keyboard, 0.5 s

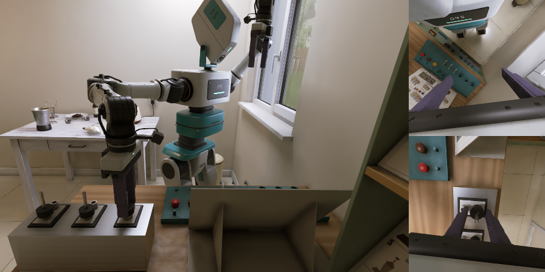R -187 367 464, 0 100 0, -3 0 -100, 46. L 246 -7 1023, 0 100 0, 59 0 81, 128. Base. Camera 539, 2 33 94, 100 -5 0

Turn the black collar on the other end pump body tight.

R> q58
